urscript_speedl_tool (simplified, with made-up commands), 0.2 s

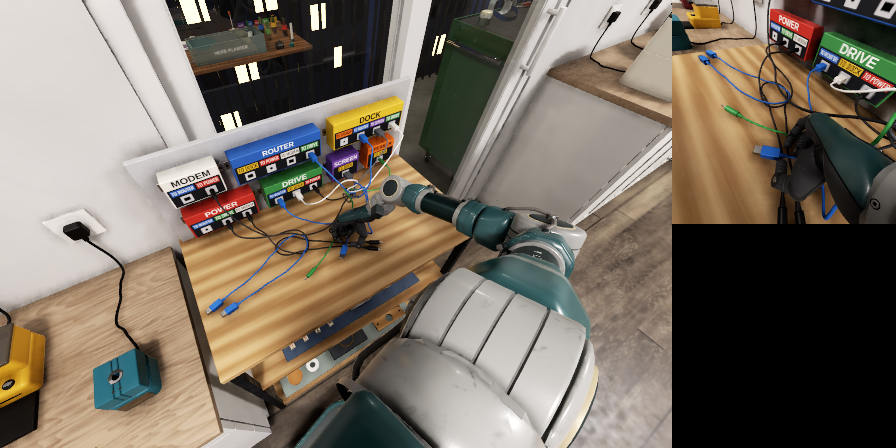R 27 666 445, -15 90 -41, -90 5 44, 10, tips 18 29 106, 18 64 108, 6 43 74, -10 40 66, -21 39 59. Base. Head -46 52. Camera 672, 0 79 62, 100 0 0

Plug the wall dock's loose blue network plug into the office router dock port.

speedl(in_tool([-0.008, 0.005, 0.017, 0.00, 0.00, 0.00]), a=5)
rq_move(229)
set_thumb([0.000, 0.000, 0.000])
set_index([0.000, 0.000, 0.000])
set_middle([0.000, 0.000, 0.000])
set_ring([0.000, 0.000, 0.000])
set_little([0.000, 0.000, 0.000])
set_base([0.000, 0.000, 0.00])
set_head([0.00, 0.00])
